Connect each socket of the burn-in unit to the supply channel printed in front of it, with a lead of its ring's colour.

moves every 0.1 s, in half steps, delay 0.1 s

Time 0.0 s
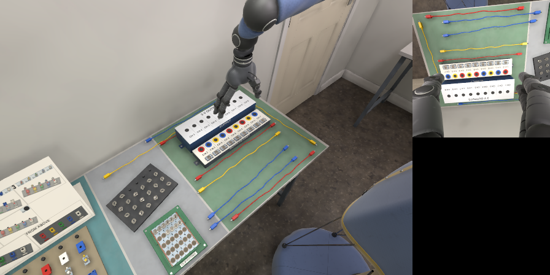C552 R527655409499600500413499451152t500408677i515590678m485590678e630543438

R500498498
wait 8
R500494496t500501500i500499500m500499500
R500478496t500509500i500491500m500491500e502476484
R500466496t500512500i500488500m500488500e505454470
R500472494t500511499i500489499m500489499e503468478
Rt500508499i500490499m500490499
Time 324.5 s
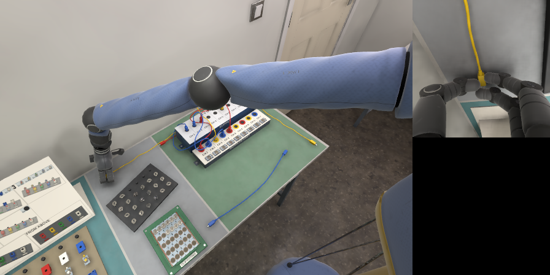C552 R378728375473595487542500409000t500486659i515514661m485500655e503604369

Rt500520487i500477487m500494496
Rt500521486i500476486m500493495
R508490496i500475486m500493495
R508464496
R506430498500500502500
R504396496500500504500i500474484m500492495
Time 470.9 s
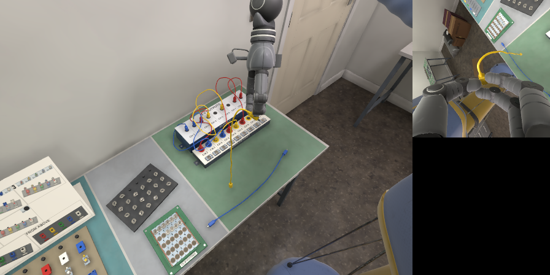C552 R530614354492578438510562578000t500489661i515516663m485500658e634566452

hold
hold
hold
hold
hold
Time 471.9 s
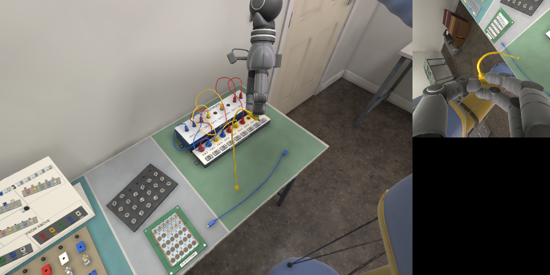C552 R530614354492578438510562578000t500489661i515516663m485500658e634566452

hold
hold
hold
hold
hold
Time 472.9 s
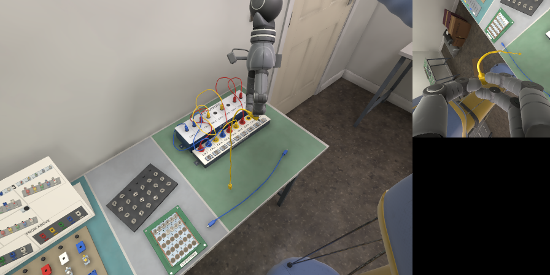C552 R530614354492578438510562578000t500489661i515516663m485500658e634566452

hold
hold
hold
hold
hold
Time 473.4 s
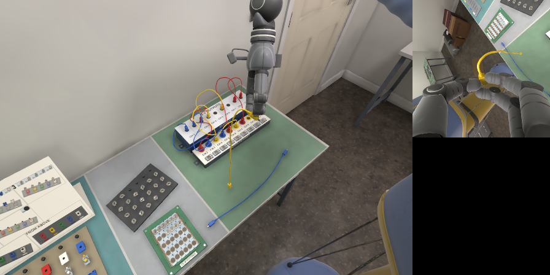C552 R530614354492578438510562578000t500489661i515516663m485500658e634566452

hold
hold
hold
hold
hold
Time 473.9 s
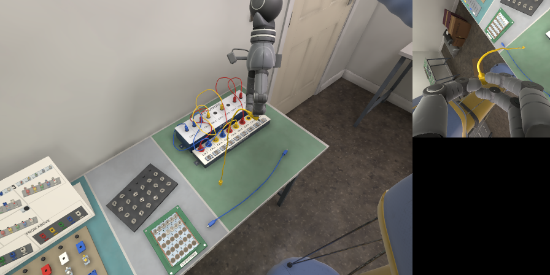C552 R530614354492578438510562578000t500489661i515516663m485500658e634566452

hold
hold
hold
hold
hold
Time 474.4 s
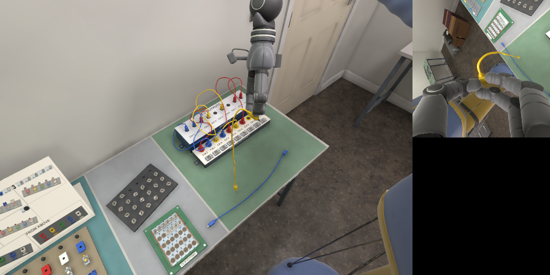C552 R530614354492578438510562578000t500489661i515516663m485500658e634566452

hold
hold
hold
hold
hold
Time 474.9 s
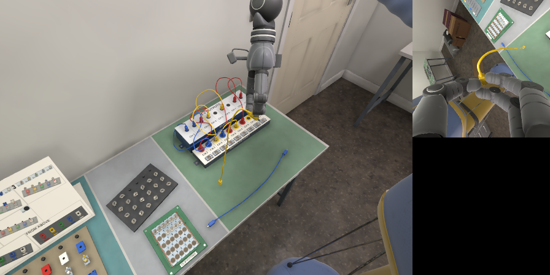C552 R530614354492578438510562578000t500489661i515516663m485500658e634566452

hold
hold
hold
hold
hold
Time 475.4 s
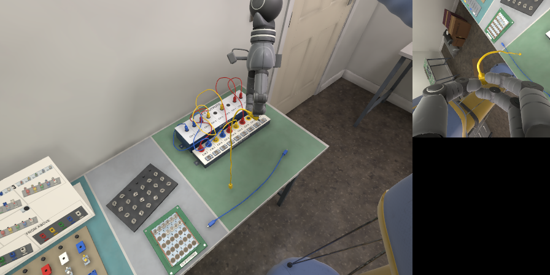C552 R530614354492578438510562578000t500489661i515516663m485500658e634566452

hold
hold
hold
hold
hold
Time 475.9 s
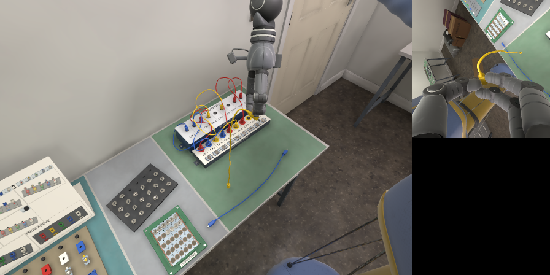C552 R530614354492578438510562578000t500489661i515516663m485500658e634566452

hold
R502522498
R504554502500498500500
R511590518
R517616538t500513491i500481489m500497497
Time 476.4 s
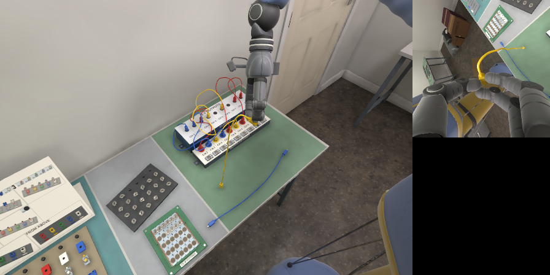C552 R530622355493578438509562578000t500489661i515516663m485500658e635566452

R526624557500502502500t500515489i500479488m500495496
R534620573t500517488i500477487m500494495
R541610589508508504500t500519486i500476485m500492494
R543600599514514508500t500521485i500474484m500491493
R549588603520522511500t500522484i500473483m500490493e549390479
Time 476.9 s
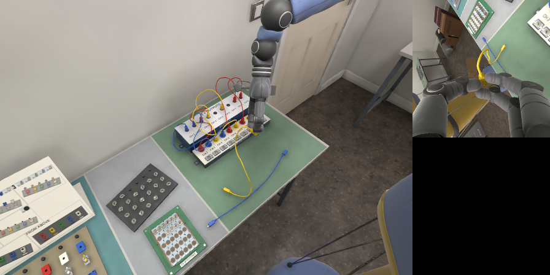C552 R538656375490579440511561579000t500489661i515516663m485500657e647552450

R553576605526530513500
R555568610533538517500
R557562610537544523500
R555558608537546527500
R553556605537548527500
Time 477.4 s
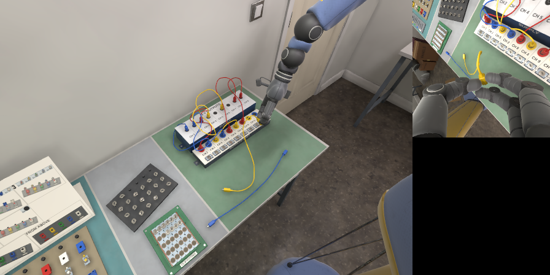C552 R552677405463588470530542586000t500489661i515516663m485499657e659524444

R551558599535548529500
R547558593533546529500
R540560585531542529500
R532564575529540529500
R516568560523532525500
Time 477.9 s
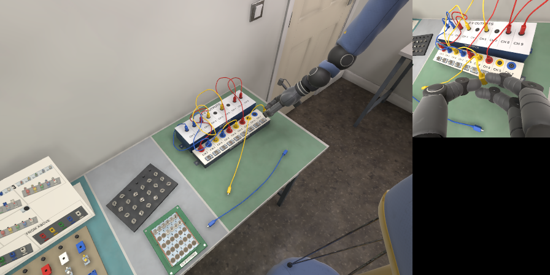C552 R563694433438577514555529578000t500489661i515516663m485499657e662526443

R497572542515522518500
R485564524508512510500
R482548511
R486524502
R494506500t500520485i500474484m500492493
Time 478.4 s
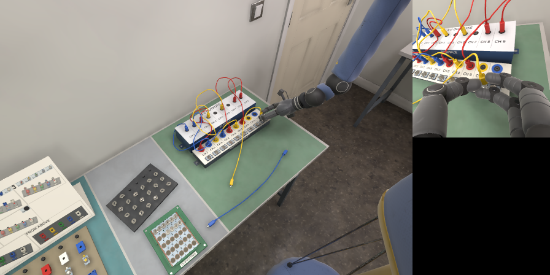C552 R562711442433569529562529573000t500489661i515516663m485499657e655550449

Rt500517488i500477486m500494495
Rt500513491i500480488m500497497
Rt500511493i500482490m500499498
hold
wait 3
R502494498
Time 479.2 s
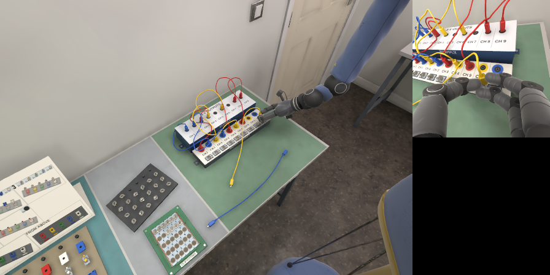C552 R561711442433569529562529573000t500489661i515516663m485500657e655552449

hold
hold
R484496506
R468496517
R459498521
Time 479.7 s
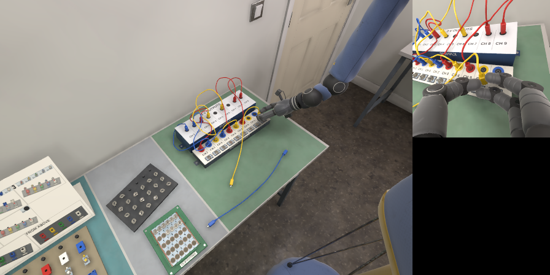C552 R559711444433568529562529573000t500489661i515516663m485500657e655552449

R455500521
R461506519
R468512515
R480514509
R490514504
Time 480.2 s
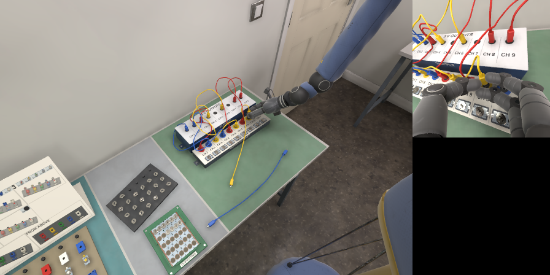C552 R548713449433568529562529573000t500489661i515516663m485500657e653556450

R496506500
R500500496
hold
hold
hold
R502498498
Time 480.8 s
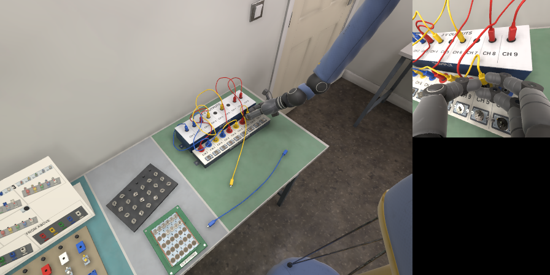C552 R547715450433568529562529573000t500489661i515516663m485500657e652558450

R502500498
hold
R502500498
hold
hold
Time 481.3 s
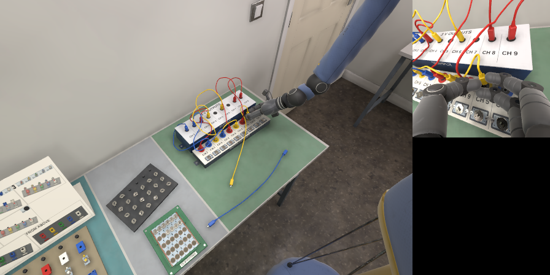C552 R547716450433568529562529573000t500489661i515516663m485500657e652559450

R504498496
R504500496
R504500496
hold
R506500496502500498500
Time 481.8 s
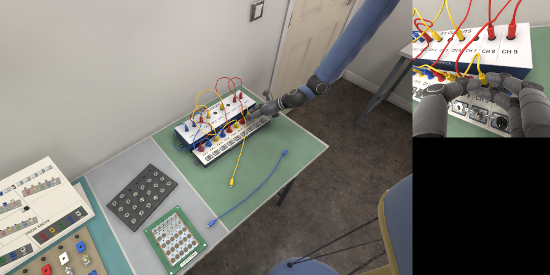C552 R548717450433568529562529573000t500489661i515516663m485500657e651559450

R506500496502500496500
R506500496502500494500
R504498496502500494500
R504498494502500494500
R506498496502500494500
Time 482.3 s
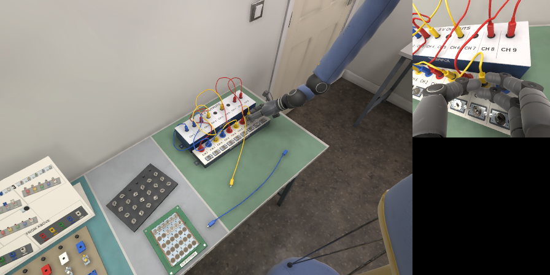C552 R549717449436571531563525573000t500489661i515516662m485500657e652559450

Rt500512492i500481490m500497498
R502496498t500514490i500480488m500495497
Rt500516489i500478487m500494496
hold
Rt500513492i500481490m500497498
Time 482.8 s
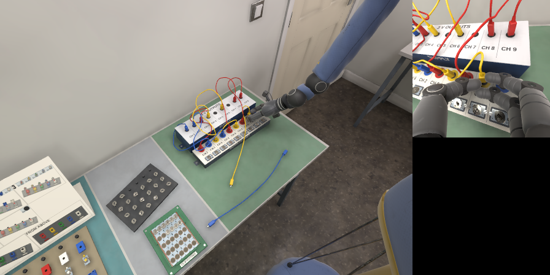C552 R549717449438572531564523574000t500489661i515516662m485500657e652558450

Rt500511492i500482490m500498498
R502498498
R502500498
R502502498t500513492i500482490
R502504498t500515490i500480489m500496497
R502506498t500517489i500479488m500494496
Rt500519487i500477487m500493495
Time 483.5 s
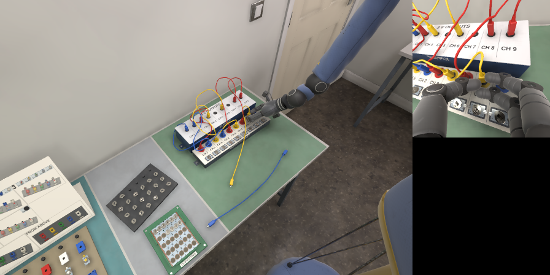C552 R549717449438572531564523574000t500489661i515515662m485500657e652559450

Rt500521485i500476486m500492494
Rt500523483i500474484m500490492
hold
hold
R502502498
R502504498
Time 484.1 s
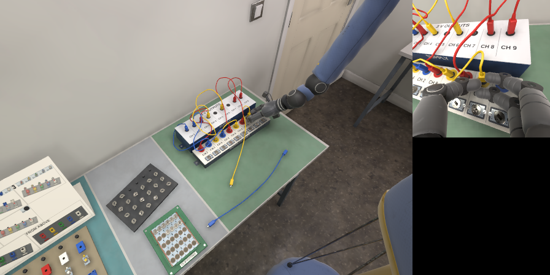C552 R549718449438572531564523574000t500489661i515515662m485499657e651559450

R502508496
R500508498500500498500
R500508496496500492500
R500508498494500486500
R502510498492500484500
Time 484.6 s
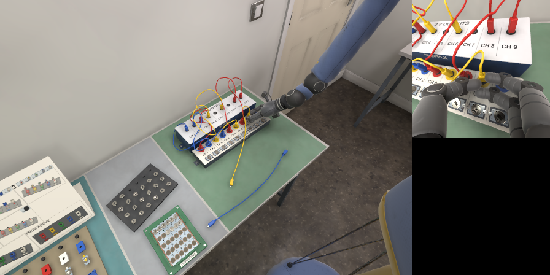C552 R549719449440574530564522573000t500489661i515515662m485499657e651559450

R502508498492500484500
R504506498494500488500
R504504498
hold
hold
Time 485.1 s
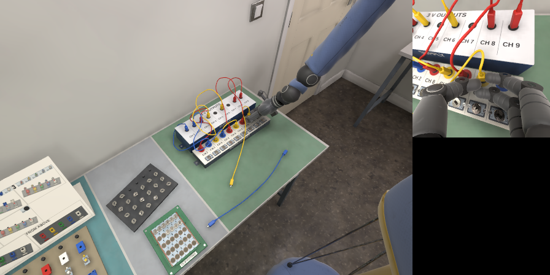C552 R549719449448581526566519572000t500489661i515515662m485499657e652556450

hold
Rt500522483i500478486m500492493
R504502498t500511493i500487494m500496497
R504500498t500499500i500499500m500501500
R504496498t500498500i500501500m500502500
R502494498498502500500t500497500i500503500m500503500
R498490498490512494500t500496500i500505500m500504500
R496486500480522487500t500492499i500508499m500514501
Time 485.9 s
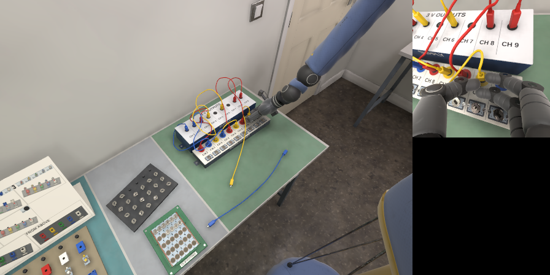C552 R550719449448581526567520572000t500487661i515516662m485500657e652556450

R494482502473526483500t500493498i500505499m500516502
R496482502471528483500i500500499
R496482502473528483500t500498498i500497499m500508502
R494480504473528483500
R492480506473528483500t500500499i500498499
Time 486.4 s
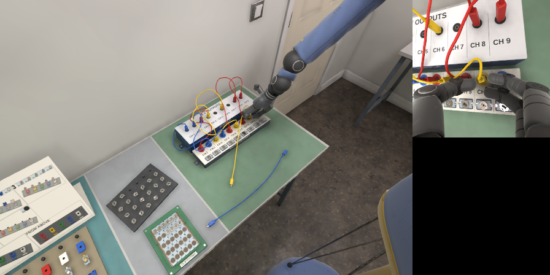C552 R549716449464592516584524549017t500479659i515521661m485517659e652554450

R492482504473528481500
R492484504471528481500
R494484504473526483500
R496488502484518490500t500500501
Rt500501501
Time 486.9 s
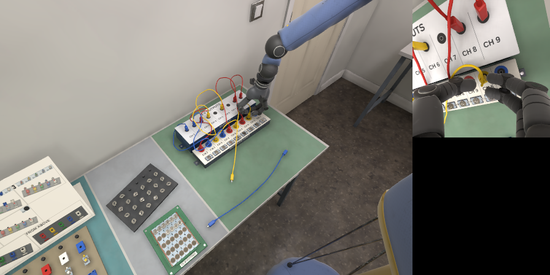C552 R548713451481598499596519520017t500479658i515519660m485518660e649558450

hold
hold
R498496496500498498500t500505500i500495500m500495500
R494494496
Ri500495500m500495500
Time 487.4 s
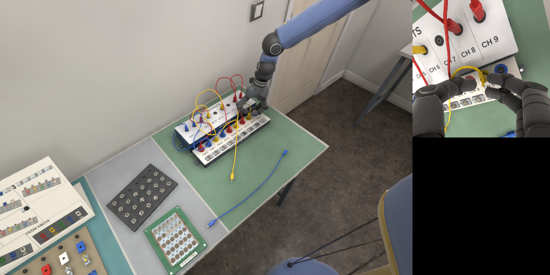C552 R547712451483598497597517517015t500481659i515518660m485518660e648559450

R500498498t500504500i500495500m500495500
Ri500495500m500495500
Rt500503500i500495500m500495500
Rt500504500i500495500m500495500
R500498496t500504500i500495500m500495500
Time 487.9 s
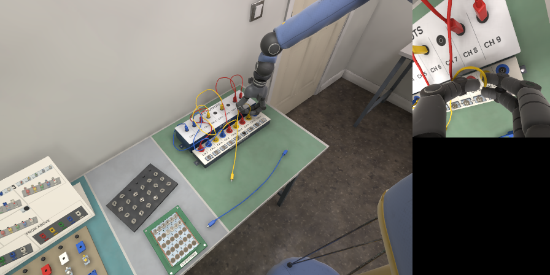C552 R546712451483599497597517518001t500487659i515510660m485510660e647560451

Rt500504500i500495500m500495500
R502498498t500504500i500495500m500496500
R502500498t500504500
R502502498t500505499
R502504498t500503498i500497498m500497498
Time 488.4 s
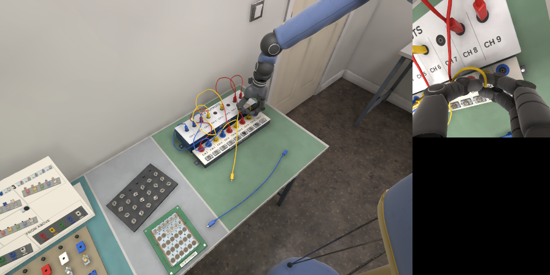C552 R546712451483599497597517518000t500491660i515505661m485505661e647560451

R502506498t500509494i500491495m500491495
R502510496t500515488i500486491m500485491
R502514496t500520484i500482488m500482488
R502518496t500518487i500484489
R504522496m500485490
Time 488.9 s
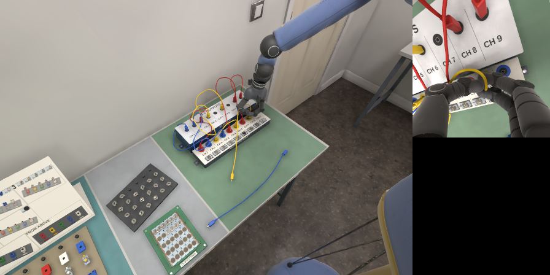C552 R546715451483599497597517518000t500495656i515502659m485502659e646561451

R504526498
R504522498
R508522498t500517490i500486492m500486492
hold
hold
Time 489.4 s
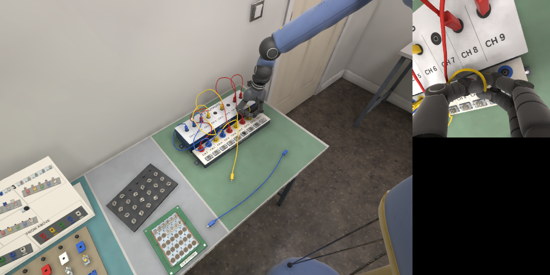C552 R546716450483599497597517518000t500495655i515501657m485500657e645563451

R508520498500500500500
R508518498t500514492i500490494m500489494
R506512498t500502498i500502499m500502499
R504504498t500488503i500515502m500515502
R504498496t500483504i500520503m500519503
R502492496t500482506i500517504m500518504
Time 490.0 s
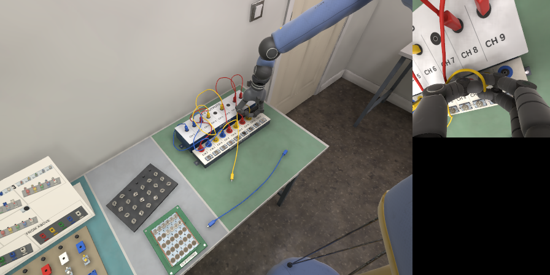C552 R545716450484599497597517518000t500490654i515506656m485505656e645563451

R504492496t500485504i500516505m500517505
R510492498t500490502i500513504m500516505
R514488500i500513504m500517505
R518484499i500512504m500517505
R518478501t500499501m500515504
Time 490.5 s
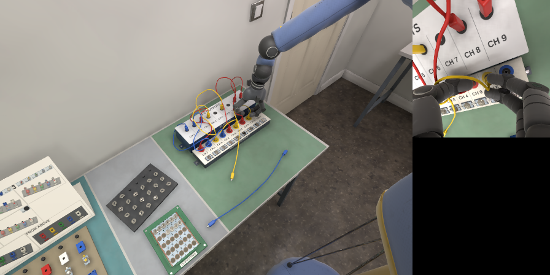C552 R545714450483599497597517518027t500472659i515522660m485521660e646562451

R510482498506494504500t500502500i500499500m500501500
R506494496516482510500t500505499i500494499m500494498
R506500494524476515500t500505499m500491498
R508500492527474517500t500504499i500496499
R508500492527472517500
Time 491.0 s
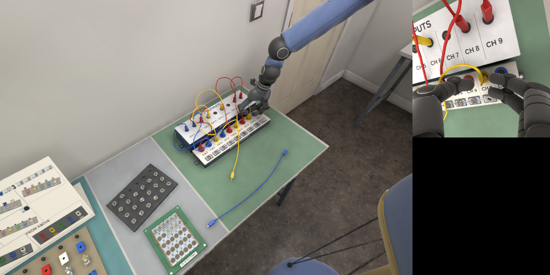C552 R548712450476597507592521533024t500476659i515522661m485523660e650556450

R510500494527472517500t500502500
R508500494527472517500
R508502494527472519500t500501500
R508502494527472519500
R506500496529472519500t500499500
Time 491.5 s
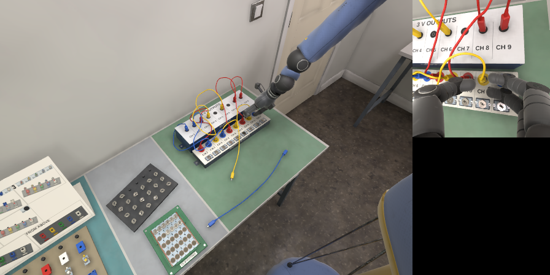C552 R549713449457588521576522561021t500478659i515521660m485521660e653550449

R510488492522480513500t500499500
R518464483510490508500
R513452468492504504500e524468491
R500454446470518501500e524472491
R484466430454528495500e510486496
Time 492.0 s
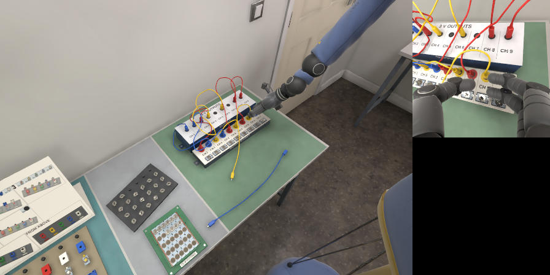C552 R552706444449583523569524569021t500477659i515521660m485521660e657545448

R472480423444534492500
R464490415440540488500
R459494411440542484500
R457498409441542478500
R455500407443542474500
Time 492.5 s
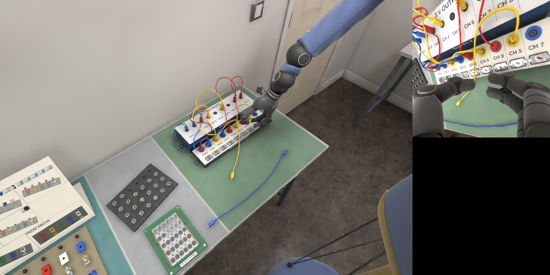C552 R543703422460591493589541522021t500477659i515521660m485521660e656547448

R453502407445542470500
R451506409449542465500
R451512409451542461500
R453518411453542457500
R458526417459536459500
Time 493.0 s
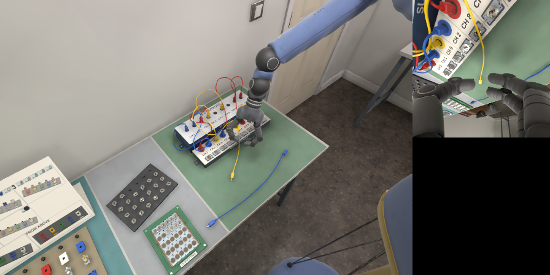C552 R531706396479589460595509470021t500477659i515521660m485521660e642568451

R462538423467530463500e422590492
R470548435477520473500e432574490
R478552449490508488500e452558489
R489548464498502498500e472548489
R497538476e482536491
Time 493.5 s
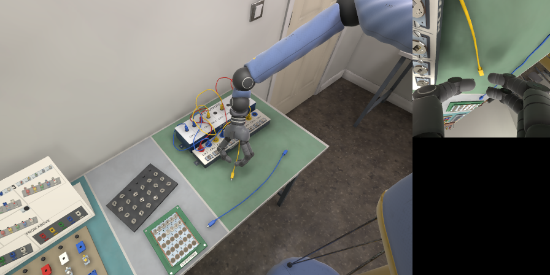C552 R522718378490582443586478453021t500477659i515521660m485521660e624589449

R500524486
hold
R500498498
R500496498
hold
hold
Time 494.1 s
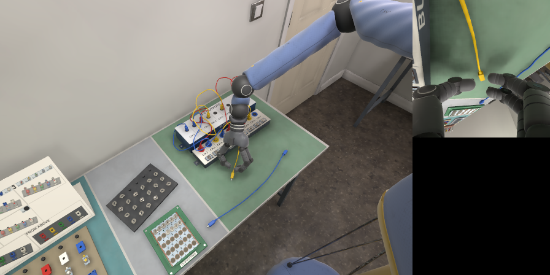C552 R522723376490582444586478453021t500477659i515521660m485521660e621594448

R504506498500508500500
R506514496500514500500
R504514490500510500500
R500510488500506500500
R498504490
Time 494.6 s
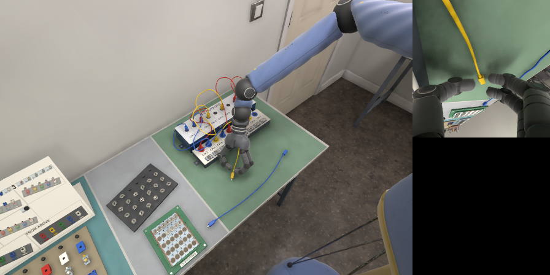C552 R522726375486582444582478447021t500477659i515521660m485521660e623595448

hold
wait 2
R502498496
R500500492
R498504490
R498504490
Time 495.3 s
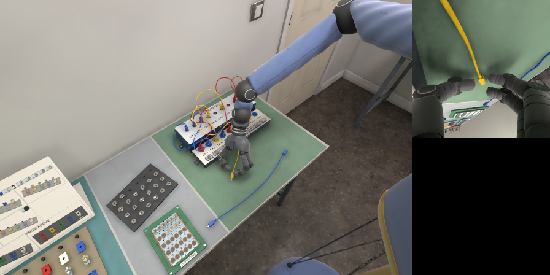C552 R521727374486582445582478447021t500477659i515521660m485521660e622596448

R498504490
R498504488
R498504488
R498502490
R500502490
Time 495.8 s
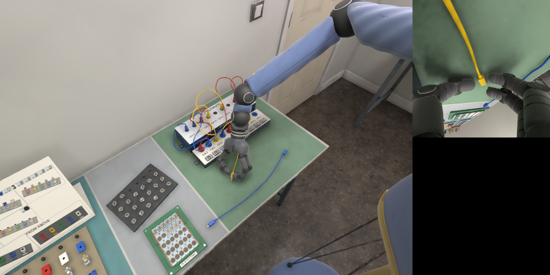C552 R520729372486582444582478447021t500477659i515521660m485521660e621598447

R500504490
R502496498
hold
R502498500
hold
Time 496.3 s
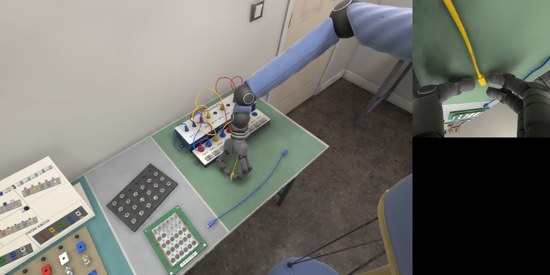C552 R520729371486582445582478446021t500478659i515521660m485521660e621599447

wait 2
R502496500
R504494502
R504494504
R504496502
hold
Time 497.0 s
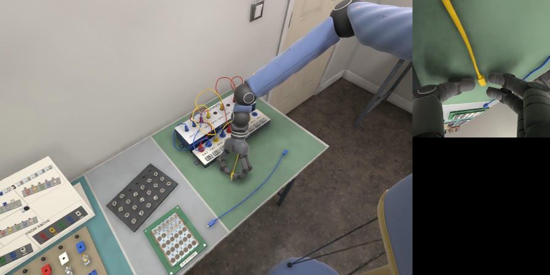C552 R521728372486582445582478447021t500478659i515521660m485521660e621598447

R502498498
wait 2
Rt500504500i500496500m500496500
Rt500505500i500495500m500495500
Ri500495500m500495500
Rt500504500i500495500m500495500
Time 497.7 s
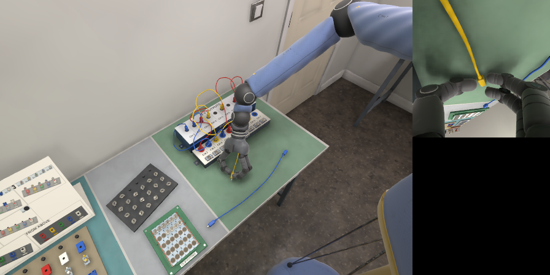C552 R521729372486582445582478447014t500481659i515518660m485518660e621598447

Rt500503500i500495500m500495500
Rt500503500i500495500m500495500
Rt500504500i500495500m500495500
Rt500499500i500500499m500495500
Rt500500499i500499499m500499500
